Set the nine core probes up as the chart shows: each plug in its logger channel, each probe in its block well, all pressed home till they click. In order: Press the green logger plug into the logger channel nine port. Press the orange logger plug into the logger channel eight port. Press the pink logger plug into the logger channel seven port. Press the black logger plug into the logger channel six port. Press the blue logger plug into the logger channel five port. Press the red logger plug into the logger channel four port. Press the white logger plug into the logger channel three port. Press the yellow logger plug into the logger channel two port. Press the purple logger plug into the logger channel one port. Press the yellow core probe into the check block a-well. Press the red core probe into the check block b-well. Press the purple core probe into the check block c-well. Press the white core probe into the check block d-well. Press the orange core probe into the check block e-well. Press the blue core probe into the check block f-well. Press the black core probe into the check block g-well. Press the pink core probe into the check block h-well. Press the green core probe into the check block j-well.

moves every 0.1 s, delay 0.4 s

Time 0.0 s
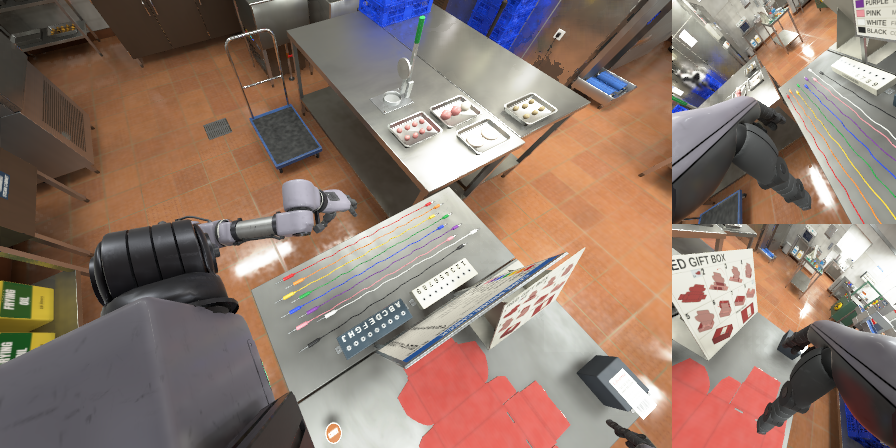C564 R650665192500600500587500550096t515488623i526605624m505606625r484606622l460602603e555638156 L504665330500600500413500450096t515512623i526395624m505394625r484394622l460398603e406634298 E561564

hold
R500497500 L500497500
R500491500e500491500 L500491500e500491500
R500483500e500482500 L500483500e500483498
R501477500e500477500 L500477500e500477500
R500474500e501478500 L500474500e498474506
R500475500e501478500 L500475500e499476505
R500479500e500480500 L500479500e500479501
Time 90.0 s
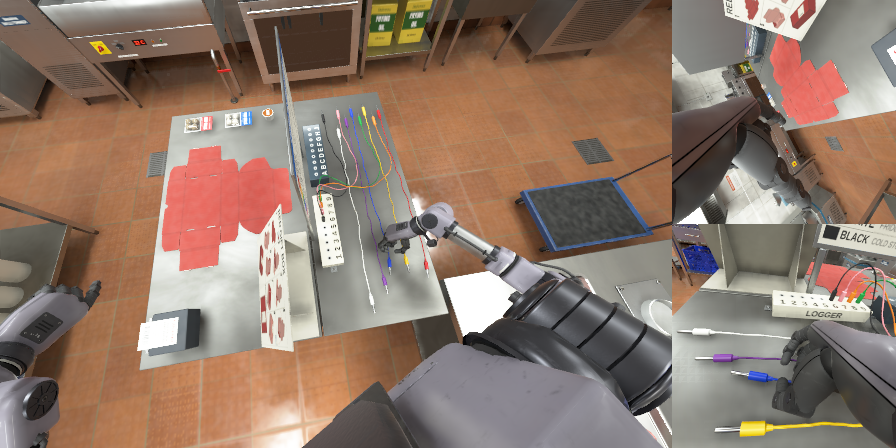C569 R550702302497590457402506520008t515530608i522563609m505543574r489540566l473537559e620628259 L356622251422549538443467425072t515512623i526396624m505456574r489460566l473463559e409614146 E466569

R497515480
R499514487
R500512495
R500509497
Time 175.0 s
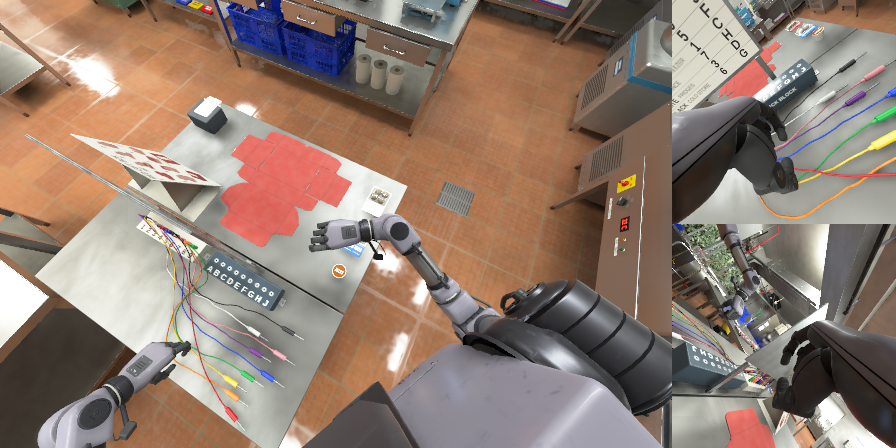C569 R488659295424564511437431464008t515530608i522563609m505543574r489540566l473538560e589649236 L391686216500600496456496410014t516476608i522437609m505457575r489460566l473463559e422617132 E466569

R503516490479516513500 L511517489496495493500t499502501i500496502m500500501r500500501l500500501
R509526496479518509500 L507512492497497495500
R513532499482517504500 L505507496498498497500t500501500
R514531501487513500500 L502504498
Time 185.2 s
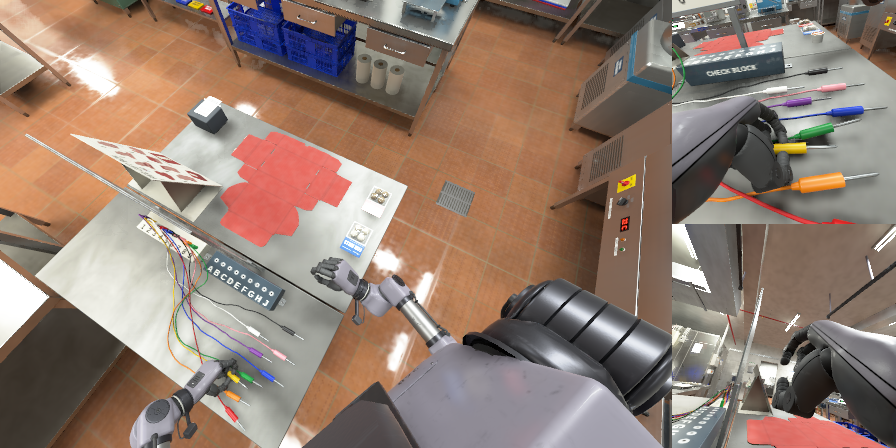C569 R486672275407529524483411542008t515530608i522563609m505543574r489540566l473538560e585643206 L420716199541590486479494402000t514466607i522445609m505457570r489460563l473463556e441631133 E466569

L490470523502500502500
L488467534506502505500m500500497r500499498l500499498
L486465543511504509500
L487467548514506512500
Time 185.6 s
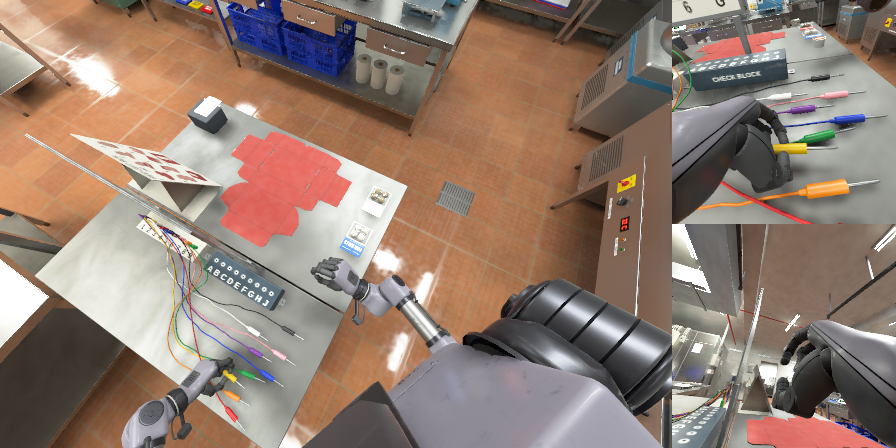C569 R486672275407529524483411542008t515530608i522563609m505543574r489540566l473538560e585643206 L418712200540590486479494402000t514466608i522445609m505457567r489460559l473463554e439629131 E466569

L487469550515506515500t504487494i499512493m500499499r500499499l500499499
L488474550516506516500t504485493i499514491
L489476550517507516500t505482491i499516489m500499499r500499499l500499499
L489479550518507517500m500499499l500499499
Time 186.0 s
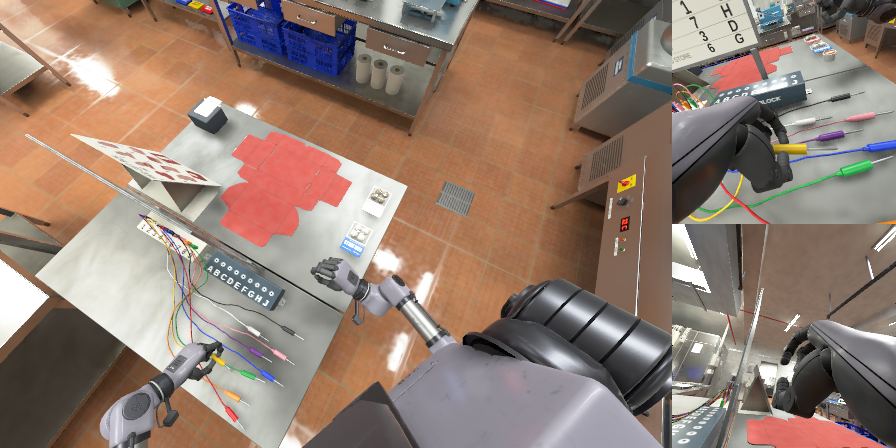C569 R486672275407528524483411542008t515530608i522563609m505543574r489540566l473538560e585643206 L412696217530595495476503403000t513466608i522445610m505457564r488459557l473461552e434627133 E466569

L489481550519507518500t505485492i499514491r500499499
L490484548519508518500t504485493
L491487545519508517500t505483491i499516489
L491489544519507518500t504486493i499513492
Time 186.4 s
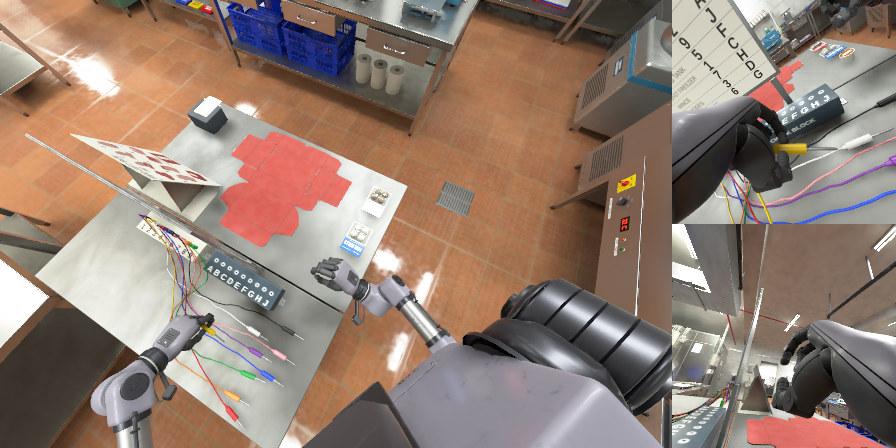C569 R486672275407529524483411542008t515530608i522563609m505543574r489540566l473538560e585642206 L406685239508598516463518409000t513465608i522445609m505455563r488457556l472460551e434633142 E466569

L492491541519507518500
L493493539519507518500t504488494i499512493
L493495538519508518500t505485493i499514491
L494499535519508518500t505483491i499516489
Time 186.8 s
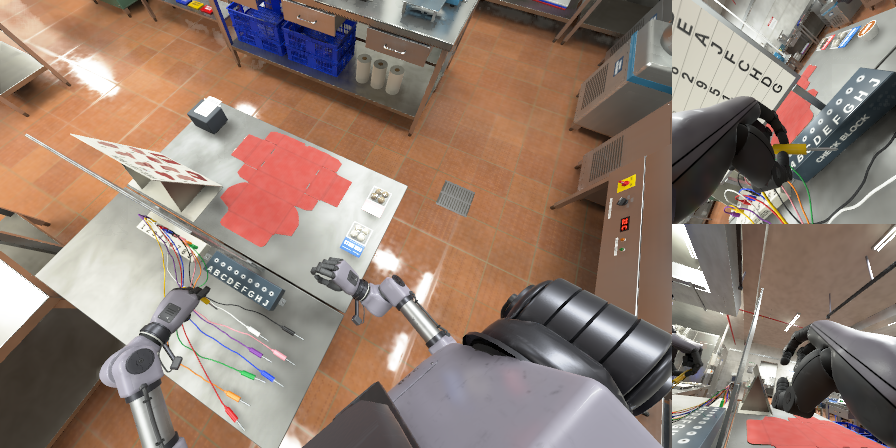C569 R486672275407529524483411542008t515530608i522563609m505543574r489540566l473538560e585642205 L400678261486589543447530421001t513465608i522445609m505455562r488457555l472460551e438641155 E466569

L495502532519507518500
L496504526516506516500
L497506520513505513500t506481489i499518487
L497509515508504508500t506480489
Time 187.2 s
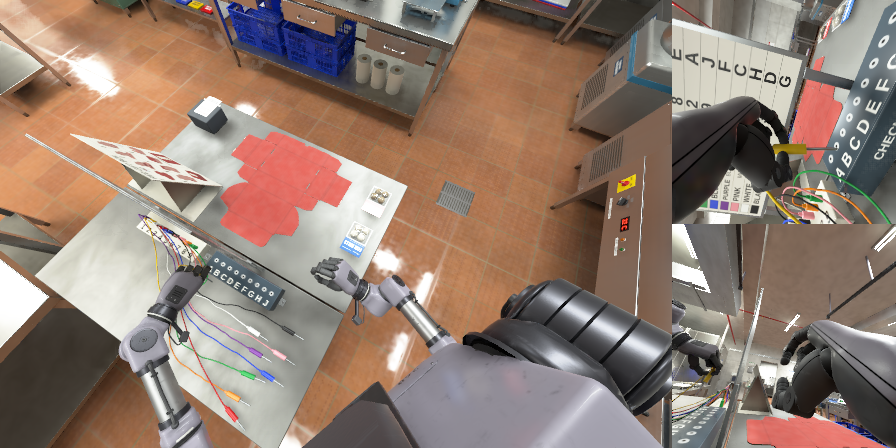C569 R486672275407529524483411542008t515530608i522563609m505543574r489540566l473538560e585642205 L397675277473571565432534435001t513465608i522445609m505455562r488457555l472460551e441645167 E466569

L498511510503502503500t505485492i499514491m500500499
L499508506501500501500t504489495i499511494
L500506502
L500503500m500500501
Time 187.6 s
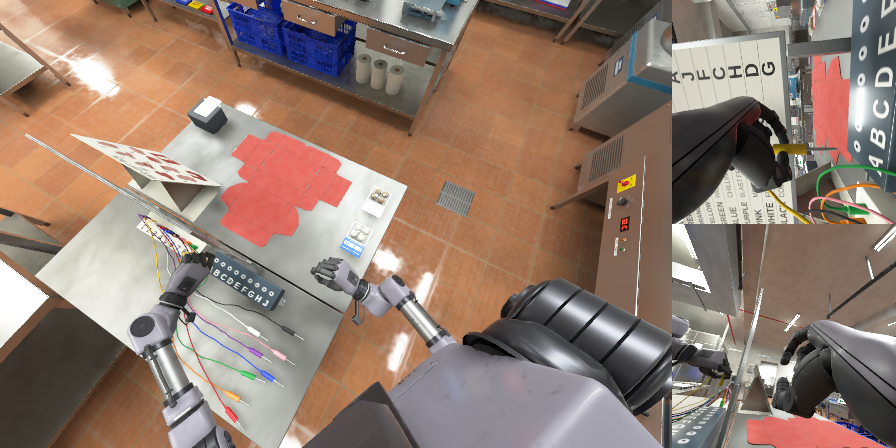C569 R486672275407529524483411542008t515530608i522563609m505543574r489540566l473538560e585642205 L395676290466544583419530450000t513465608i522445609m505455562r488457555l472460551e441645177 E466569

hold
L500500500
hold
hold
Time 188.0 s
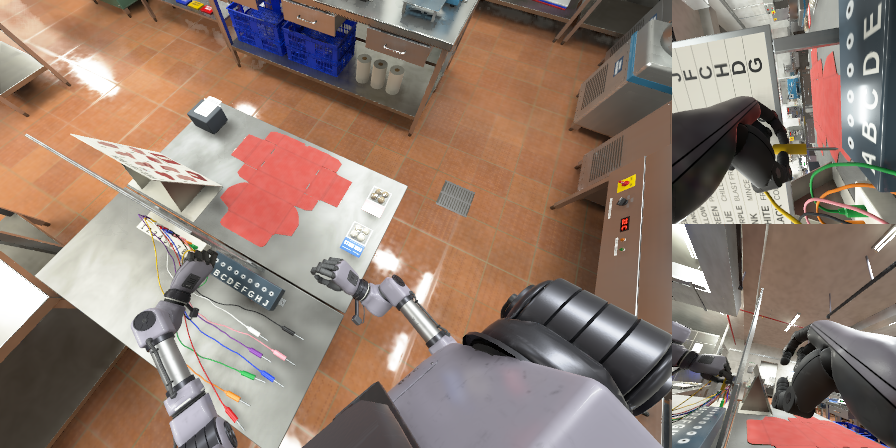C569 R486672275407529524483411542008t515530608i522563609m505543574r489540566l473538560e585642206 L394680292465542584418529451001t513466608i522445610m505455561r488457555l472460551e440645181 E466569

L501503500502500496500
L501506500503500493500
L501507500
L500505500501501499500
hold
L500501500500500500500
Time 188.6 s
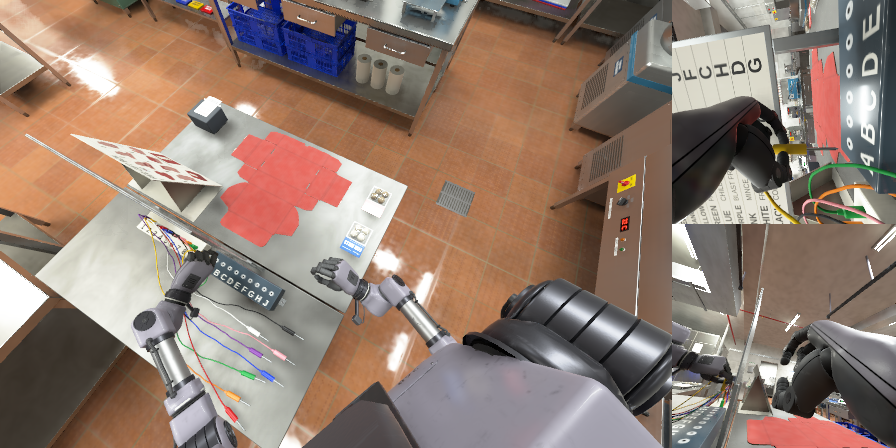C569 R486672275407529524483411542008t515530608i522563609m505543574r489540566l473538560e585643206 L394680292466542584419532452001t513466608i522445610m505455563r488457555l472460551e440645181 E466569

L500500500
hold
hold
hold
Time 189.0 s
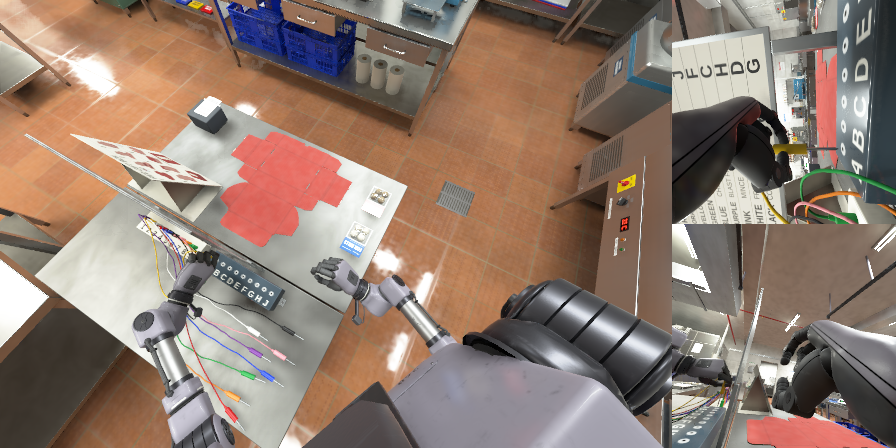C569 R486672275407529524483411542008t515530608i522563609m505543574r489540566l473538560e585643206 L395682292468541585420536453001t513466608i522445610m505455563r488457555l472460551e439645182 E466569

hold
L499500500
hold
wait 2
L500501500
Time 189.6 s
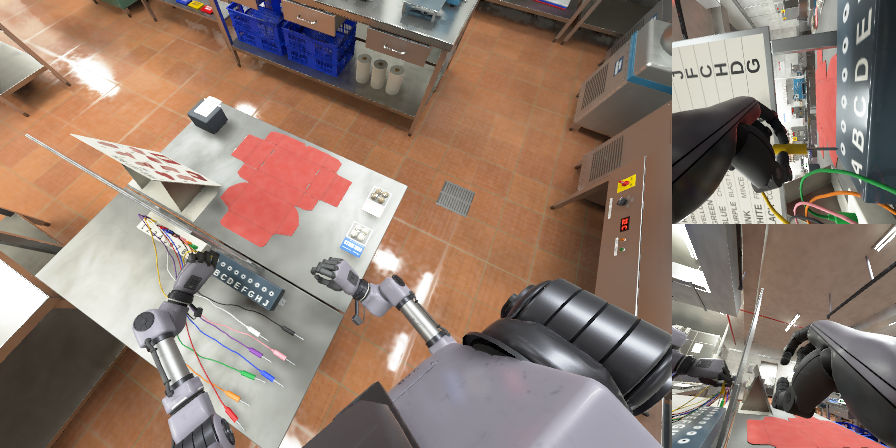C569 R486672275407529524483411542008t515530608i522563609m505543574r489540566l473538560e585643206 L395682292468542585420536453001t513466608i522445610m505455563r488457555l472460551e439645182 E466569

L500502500
L499502500
L499502500
L500502500
L501502500
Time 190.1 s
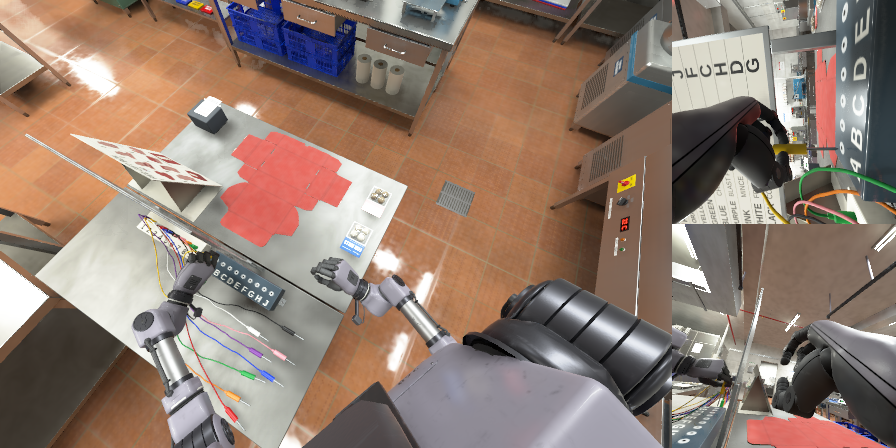C569 R486672275407529524483411542008t515530608i522563609m505543574r489540566l473538560e585643206 L394683292468542585420536453001t513466608i522445610m505455563r488457555l472460551e439644182 E466569

L500502500
L500503500
L500503500
L500503500
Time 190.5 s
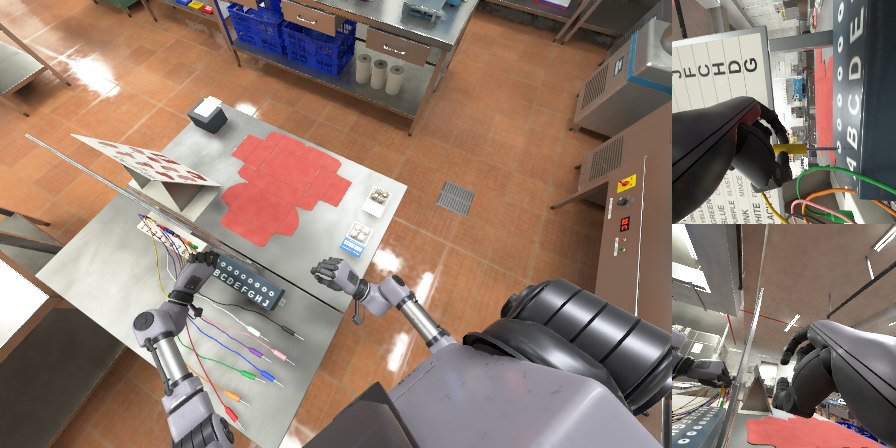C569 R486672275407529524483411542008t515530608i522563609m505543574r489540566l473538560e585643206 L394683292468541585420536453001t513466608i522445610m505455563r488457555l472460551e438644183 E466569

L500503500
L500503500
L501503500
L501504500
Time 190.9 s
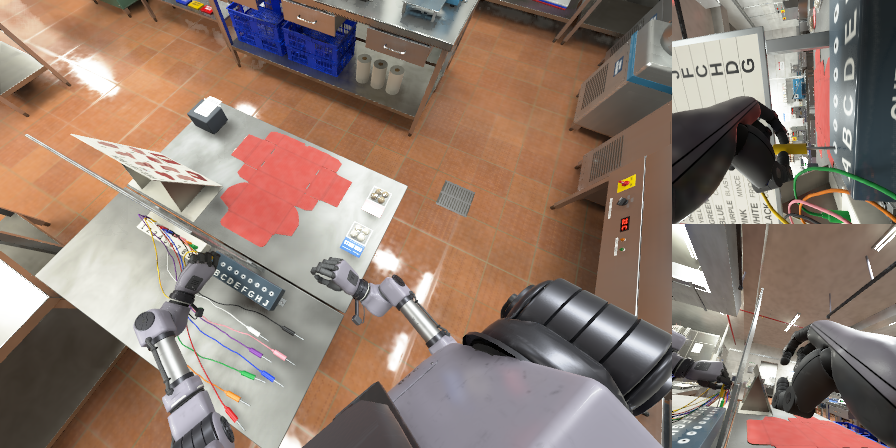C569 R486672275407529524483411542008t515530608i522563609m505543574r489540566l473538560e585643206 L394685292468542585420536453001t513466608i522445610m505455563r488457555l472460551e438644183 E466569

L500503500
hold
hold
hold
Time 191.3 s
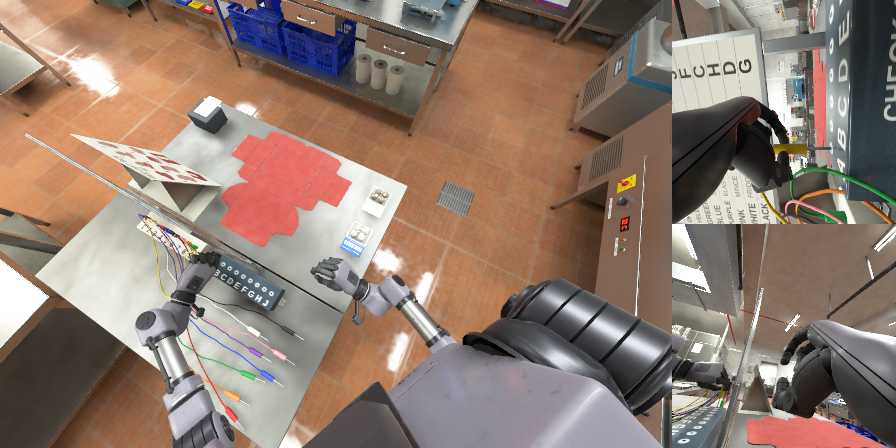C569 R486672275407529524483411542008t515530608i522563609m505543574r489540566l473538560e585643206 L394686292468542585420536453001t513466608i522445610m505455563r488457555l472460551e438644184 E466569

hold
L500502500
L500504500t504490496i499510494
L500505500t504491496i499509494
L500505499t504490496i499510494
L501506499t504489495i499511493
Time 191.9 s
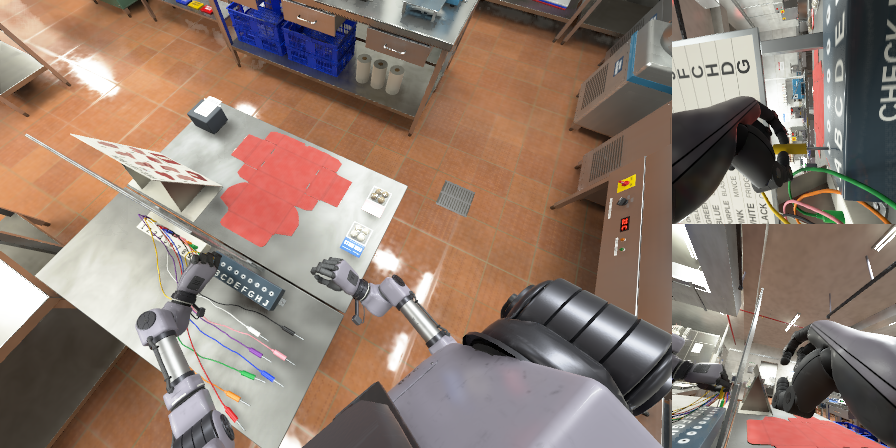C569 R486672275407529524483411542008t515530608i522563609m505543574r489540566l473538560e585643206 L394687292468542585420536453001t513466608i522445610m505455563r488457555l472460551e438644184 E466569

L501507499t504487494i499513492
L501507499t505486493i499514491
L500505499t505487494i499513492
L500506499t505486494
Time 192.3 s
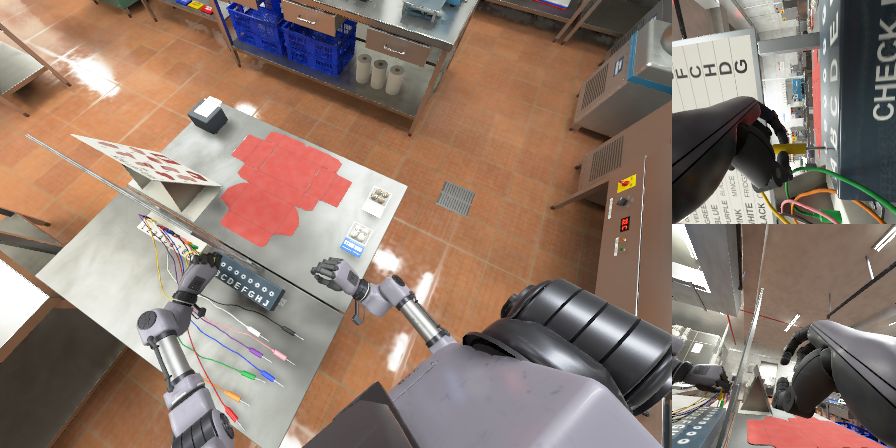C569 R486672275407528524483411542008t515530608i522563609m505543574r489540566l473538560e585643206 L394688292468541585420536453001t513466608i522444609m505455563r488457555l472460551e438644185 E466569

L501507499t505485493i499515491
L501508499t506484492i499516490
L501509499t505484492
L501509499
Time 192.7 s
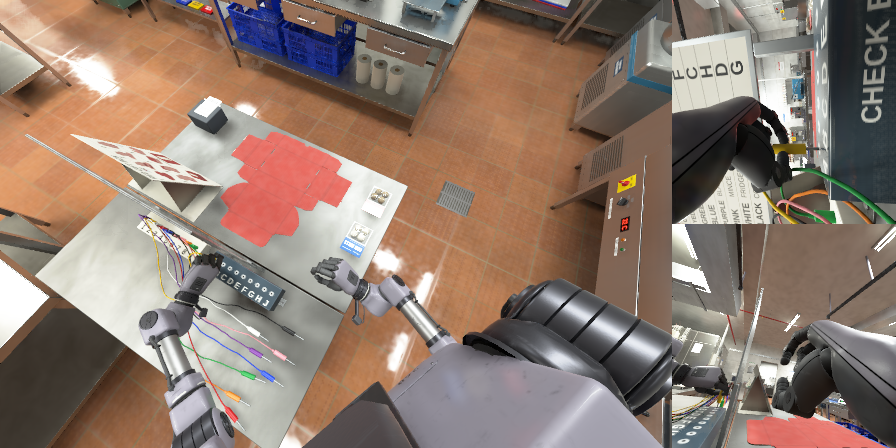C569 R486672275407528524483411542008t515530608i522563609m505543574r489540566l473538560e585643206 L394690292468541585420536453001t513465608i522445609m505455563r488457555l472460551e438644185 E466569

L501507499
L501507499
L501507499
L500507499
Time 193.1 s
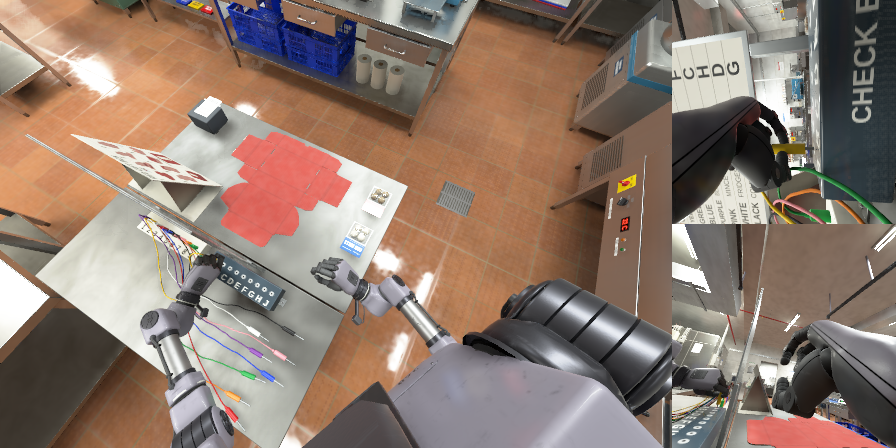C569 R486672275407528524483411542008t515530608i522563609m505543574r489540566l473538560e585643206 L395692292468541585420536453000t512465608i522445609m505455563r488457555l472460551e438644186 E466569

L500507499
hold
hold
L500502500r500500501
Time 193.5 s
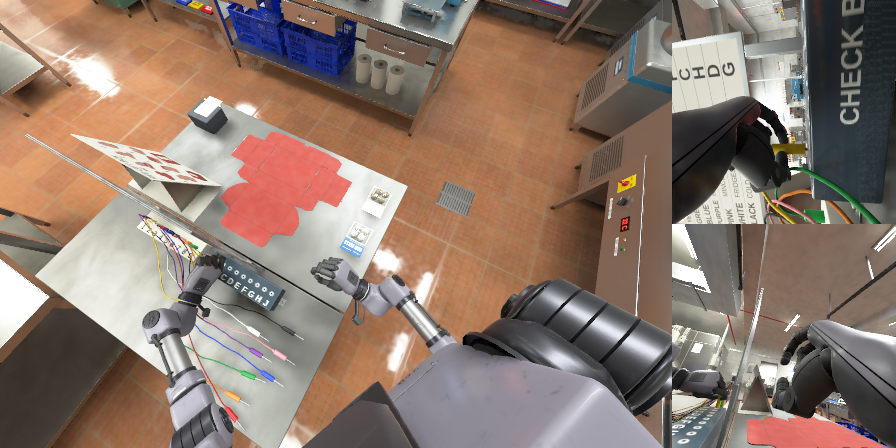C569 R486672275407528524483411542008t515530608i522563609m505543574r489540566l473538560e585643206 L395694292468541585420536453000t512465608i522445609m505455563r488457555l472460551e438644188 E466569

L500500500t505489495i499511493m500501503r500501503l500501502
L500499500t504498499i500500498m500502507r500501505l501502505
L500498498t504505501i501493500m500501507r500503508l500501506
L501497494t503506501i501492501m500501508r500501506l500500506
L502496489t503505501i501493501m500500506r500501505l500501504
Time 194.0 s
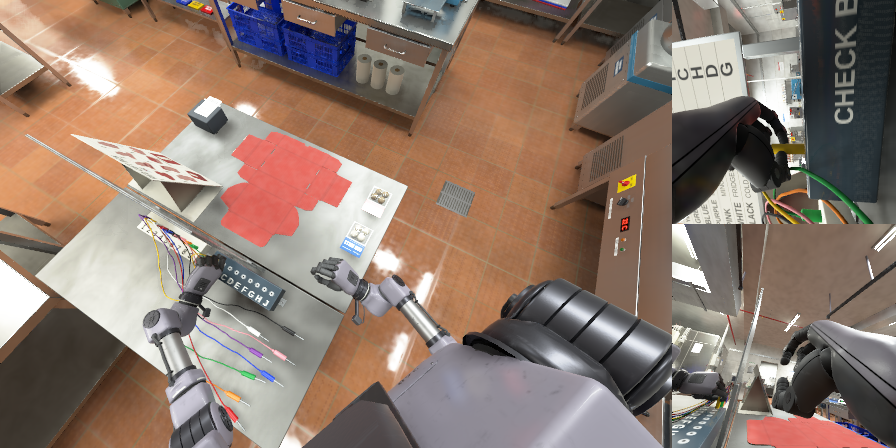C569 R486672275407528524483411542008t515530608i522563609m505543574r489540566l473538560e585643206 L395694292469542585420536453000t512465608i522445609m505455563r488457555l472460551e437643188 E466569

L504493478t500503500i500497500r500501503l500501503
L506490467499500499500t500501500i500500499r500501502
L509491453494499495500t499500500i500501500
L510491446489498491500t500499500
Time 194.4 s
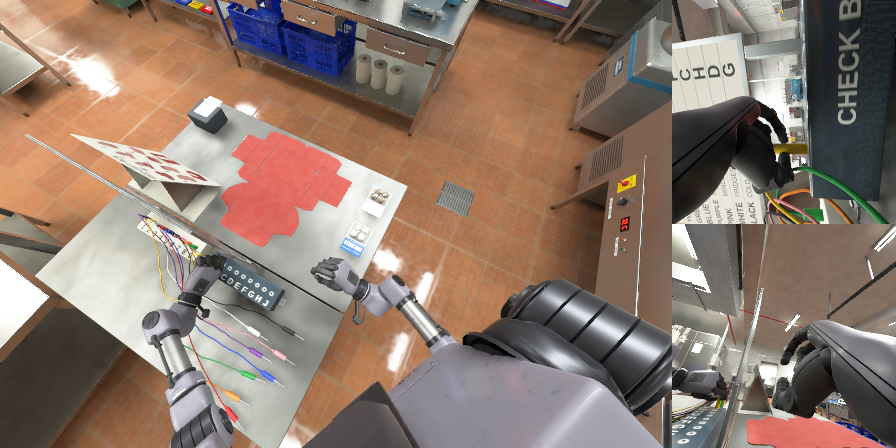C569 R486671275407529524483411542008t515530608i522563609m505543574r489540566l473538560e585643206 L395693291468542585420536453006t515468608i522439609m505457570r489459563l473461557e438644186 E466569

L510492443485497489500
L510494444483496488500
L510497445482496487500
L510499446482496486500
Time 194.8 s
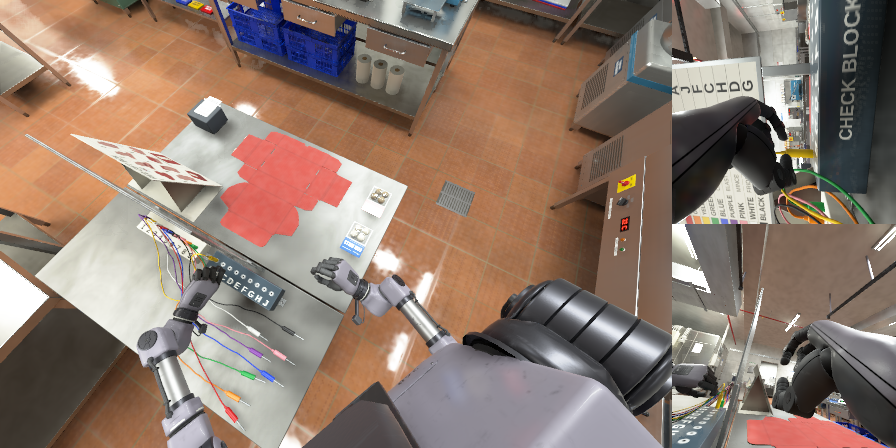C569 R486671275407529524483411542008t515530608i522563609m505543574r489540566l473538560e585643206 L397690277469546583421536450010t516471609i522436609m505457574r489460566l473462560e440645169 E466569

L510501445481496485500
L509502447480496485500
L509503447479496485500
L509505447479496485500
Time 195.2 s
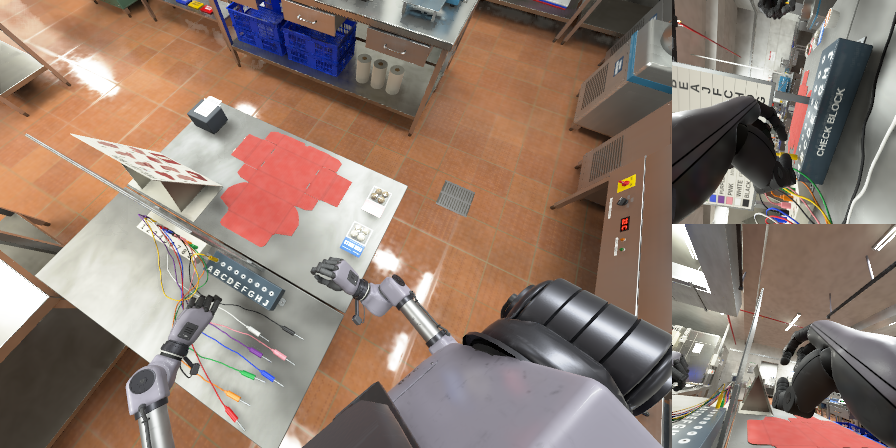C569 R486672275407529523483411542008t515530608i522563609m505543574r489540566l473538560e585643206 L402688252475570567431536437009t516470609i522437610m505457574r489460566l473462560e439637143 E466569

L509507448479496484500
L508508449479496484500
L508510450479496484500
L508512452479496484500
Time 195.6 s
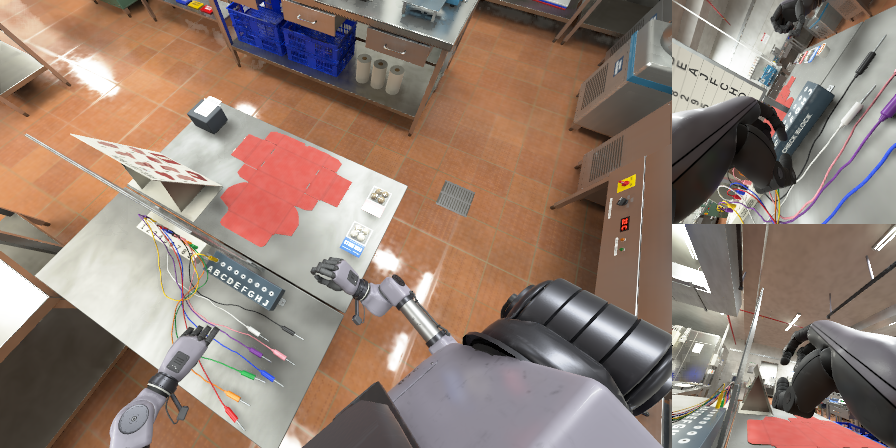C569 R486672275407529524483411542008t515530608i522563609m505543574r489540566l473538560e585643206 L407690228490590542442529424009t516470609i522437610m505457574r489460566l473462560e431619126 E466569

L508516453478496484500
L507518456478496485500
L507520464481497487500
L505520474486498490500
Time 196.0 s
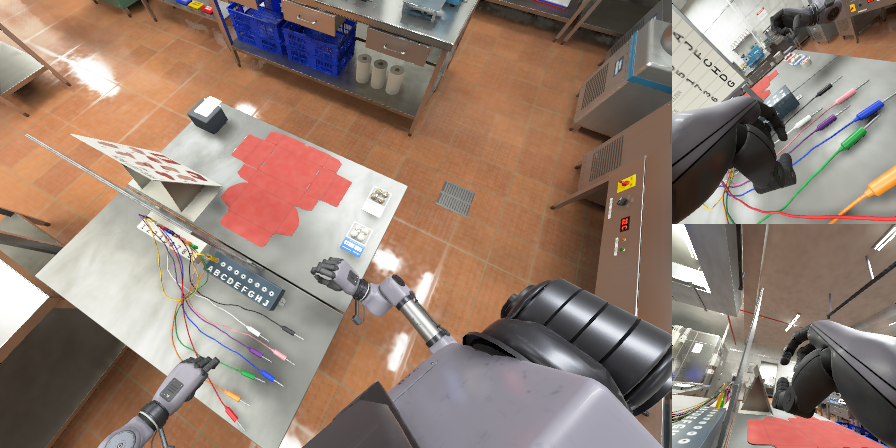C569 R486672275407528524483411542008t515530608i522563609m505543574r489540566l473538560e585643206 L412694205510599513453516413009t516470609i522437610m505457574r489460566l473462560e422603120 E466569

L503518484492499494500
L502515492
L500510497499500500500
L500506499
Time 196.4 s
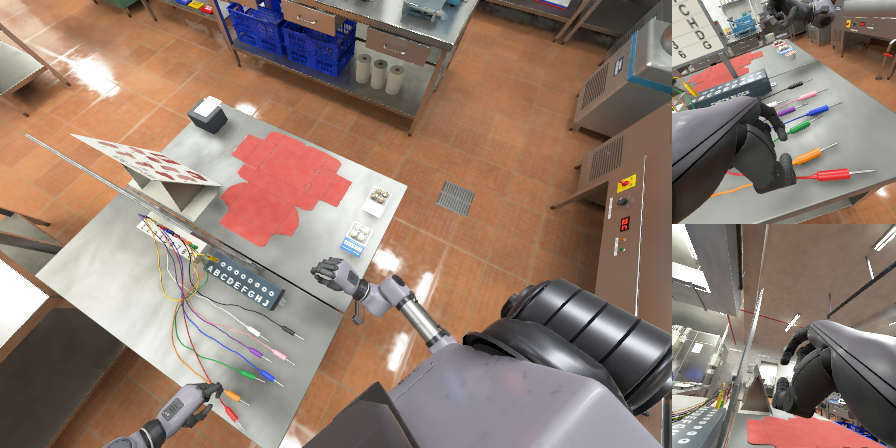C569 R486672275407529524483411542008t515530608i522563609m505543574r489540566l473538560e585642206 L416701185532594485460499408009t516470609i522437610m505457574r489460566l473462560e424606120 E466569

hold
L500501500
hold
hold
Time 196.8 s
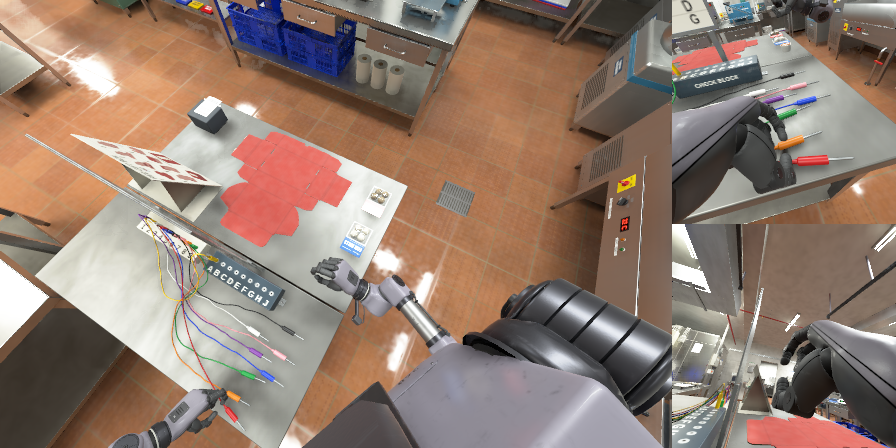C569 R486672275407529524483411542008t515530608i522563609m505543574r489540566l473538560e585642206 L417707180537590479461494408009t516470609i522437610m505457574r489460566l473462560e429614122 E466569

hold
L506503494504500505500
L512505487508500509500
L515506483510500511500
L514507485509499511500
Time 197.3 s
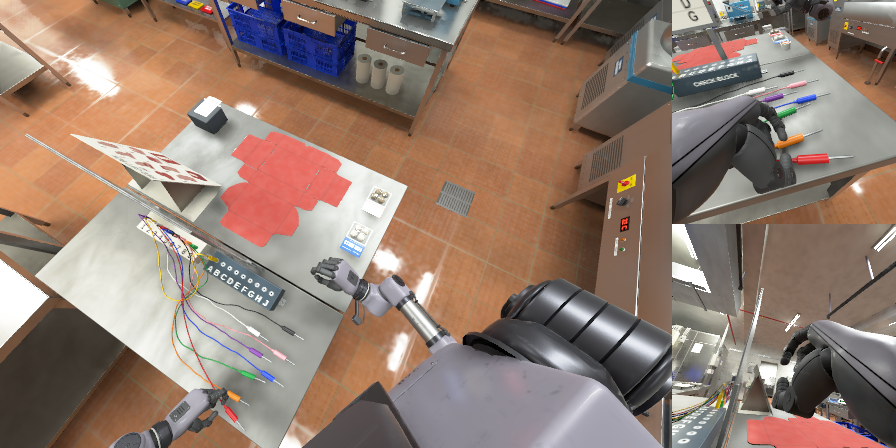C569 R486672275407529524483411542008t515530608i522563609m505543574r489540566l473538560e585643206 L417708180537590478461494408009t516470609i522437610m505457574r489460566l473462560e430614122 E466569

L512510489506500507500
L509513492
L505511496
L502509498
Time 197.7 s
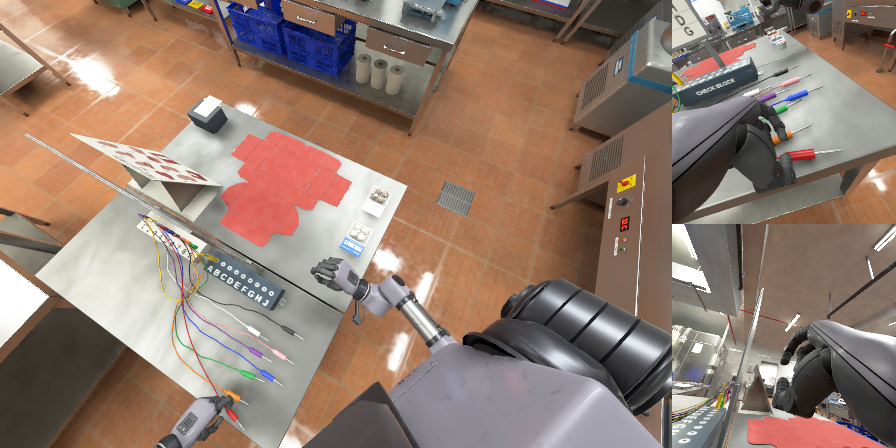C569 R486672275407528524483411542008t515530608i522563609m505543574r489540566l473538560e585643206 L421710175525596488462499408009t516470609i522437610m505457574r489460566l473462560e430607116 E466569

L501506499
L501504500
hold
hold
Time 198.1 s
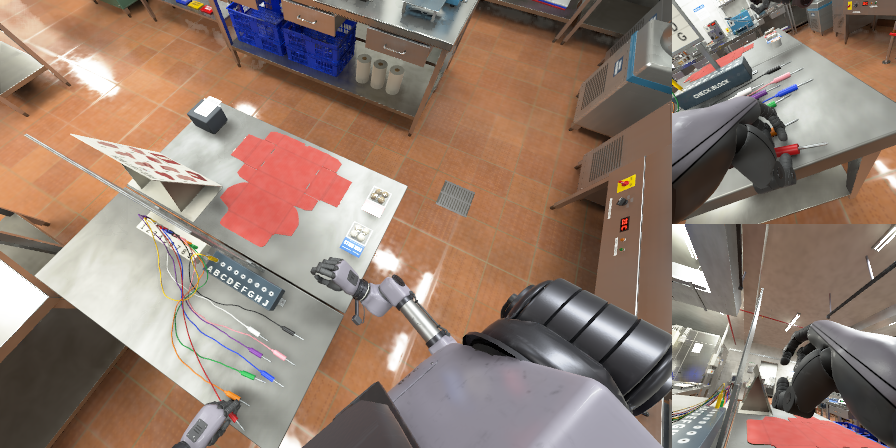C569 R486672275407529524483411542008t515530608i522563609m505543574r489540566l473538560e585642206 L424715173521597492461501408009t516470609i522437610m505457574r489460566l473462560e434607113 E466569

hold
hold
Lt500497500i500504500
Lt500496500i500505500
Li500505500
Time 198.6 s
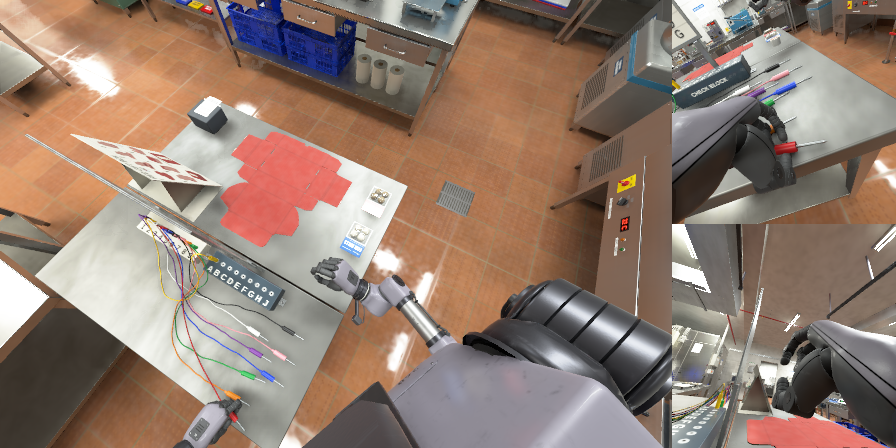C569 R486672275407529524483411542008t515530608i522563609m505543574r489540566l473538560e585642206 L424716172521597492461501408009t516470609i522437610m505457574r489460566l473462560e436609114 E466569

Lt500497500i500505500
Lt500502499i500501499
Lt501498498i500503498m500500499r500500499l500500499
Lt501493496i500506496m500500497r500500497l500500497
Lt501490496i499508496
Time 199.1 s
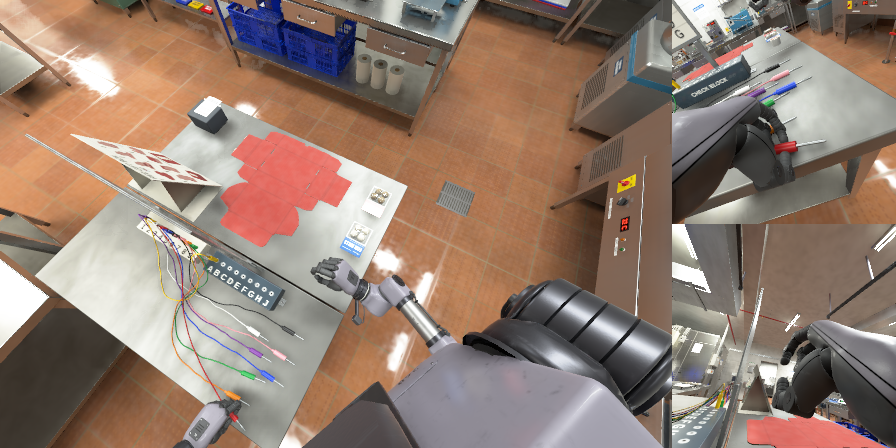C569 R486672275407529524483411542008t515530608i522563609m505543574r489540566l473538560e585643206 L424716172521597492461501408003t516467609i522441610m505457574r489460566l473462560e436609114 E466569

L499499500m500500497r500500497
L497497501t501491497i499509496m500500497r500500497l500500498
L494496504t502491497m500500497l500500498
L490496506m500500497r500500497l500500498
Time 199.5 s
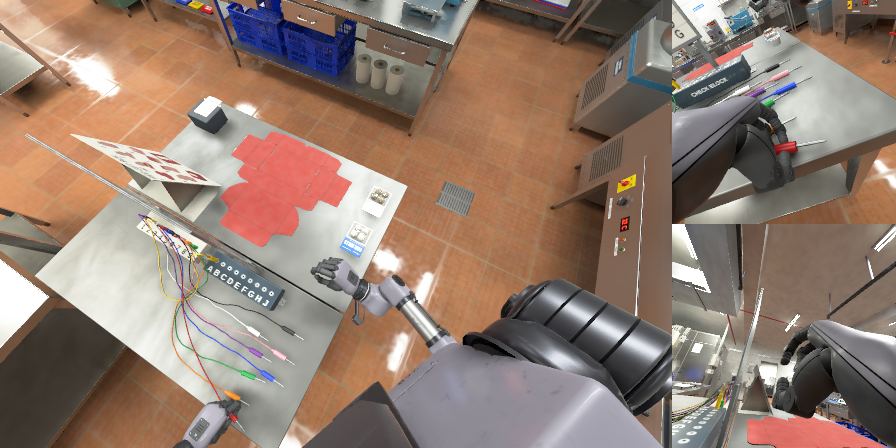C569 R486672275407529524483411542008t515530608i522563609m505543574r489540566l473538560e585643206 L424716172521597492461501408002t516466607i522443609m505457573r489460564l473462558e436609114 E466569

L485496509m500500497r500499497l500500498
L482497510
L480499512m500500497r500499498l500499498
L480501512
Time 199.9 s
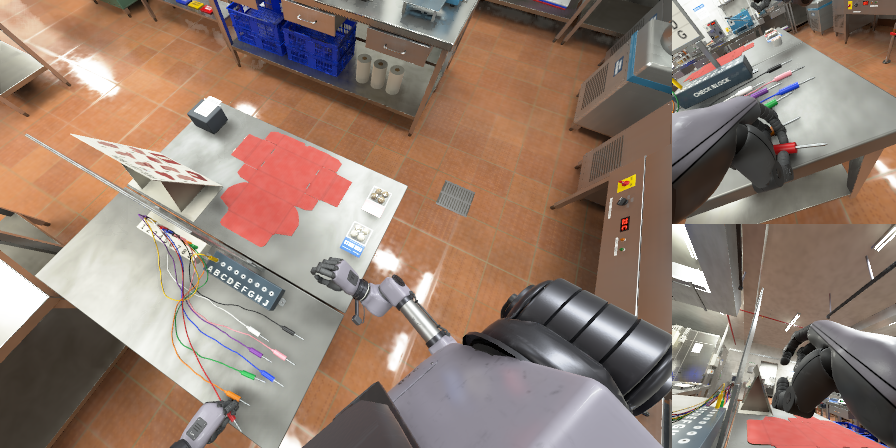C569 R486672275407529524483411542008t515530608i522563609m505543574r489540566l473538560e585643206 L423715174521597492461501408001t514466608i522444609m505457569r489460561l473462555e435609114 E466569

L482502512i499509495m500500497r500499498l500499498
L485503509
L490504506
L494504504m500498499r500499499l500499499
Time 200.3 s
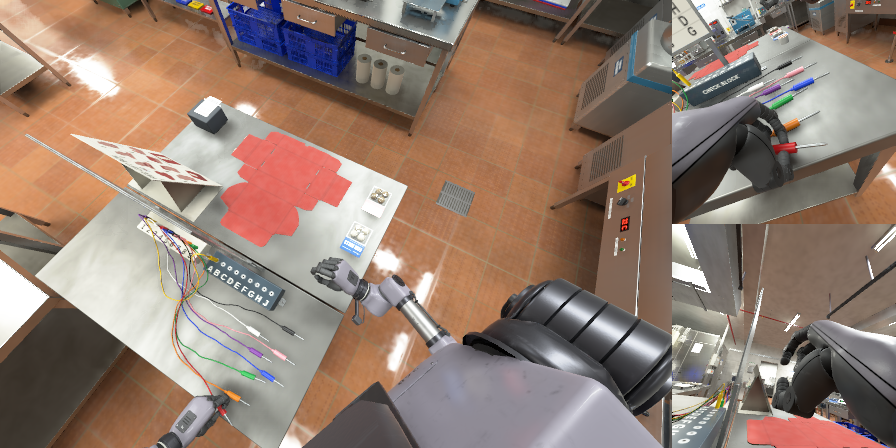C569 R486672275407529524483411542008t515530608i522563609m505543574r489540566l473538560e585642206 L415714178521597492462501408001t515466608i522444609m505456565r488459558l473462553e432611118 E466569

L497504502
hold
hold
hold
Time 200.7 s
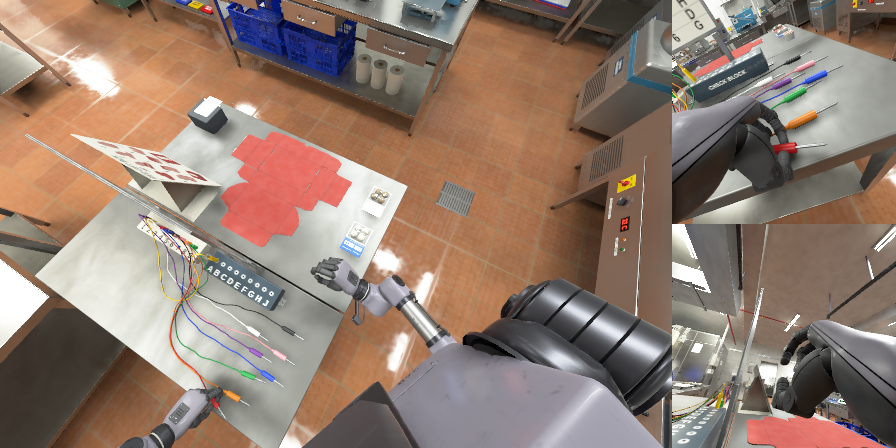C569 R486672275407529524483411542008t515530608i522563609m505543574r489540566l473538560e585642206 L409715181521597492462501408001t515466608i522444609m505456563r488458556l472461551e432617122 E466569

hold
Lt502495498i500505498
Lt500499500i500501500
Lt500501500i500499500
L500500500
Lt500501500i500499500
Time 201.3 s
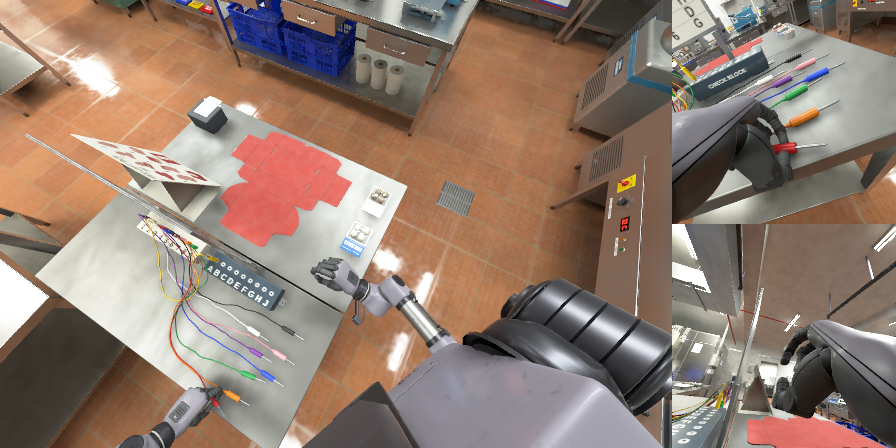C569 R486672275407529524483411542008t515530608i522563609m505543574r489540566l473538560e585643206 L409716182521597492461501408002t515466608i522444609m505455563r488457555l472460551e433618123 E466569

Lt500501500i500499500
Lt500504500i500496500
Lt500505500i500496499
Lt500503500i500496500m500501502r500501502l500501501
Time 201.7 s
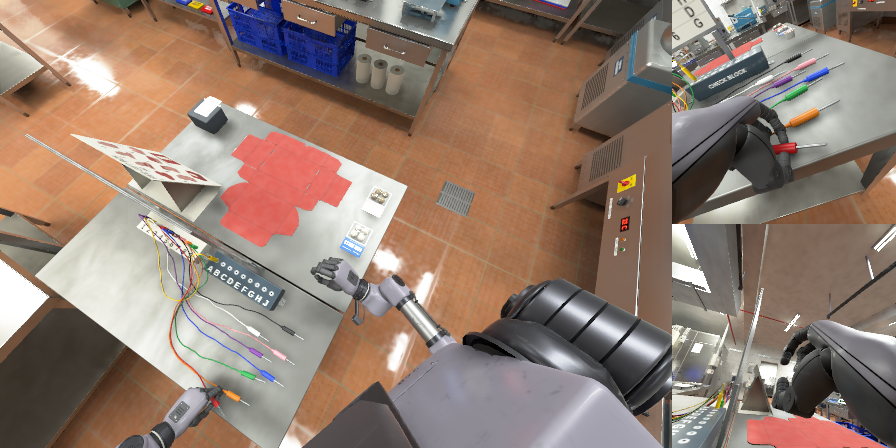C569 R486672275407529524483411542008t515530608i522563609m505543574r489540566l473538560e585643206 L409716182521597492461501408004t514467608i522442610m505455563r488457555l472460551e432618123 E466569

Lt501500500m500501505r500501505l500501504
Lm500500506r500502507l500501505
L500499500m500500506r500502507l500501505
L500496500m500500506r500501505l500501504
